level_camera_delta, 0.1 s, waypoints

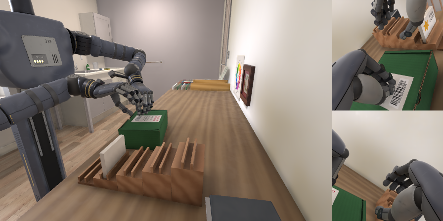R -112 166 548, 65 75 -13, 74 -66 -15, 40, tips 15 19 124, 21 74 126, 4 74 125, -12 74 122, -27 77 109. L -115 221 657, 1 95 -30, -56 26 79, 0, tips 15 -42 123, 21 -51 126, 4 -49 125, -12 -51 122, -27 -53 110. Camera 327, -1 31 95, 100 2 0

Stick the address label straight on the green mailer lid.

R508495491500500502499t500500500i500500500m500500500r500499500l500499500 L480517503500500500500t501498500i501504499m500500501r500500499l500499500
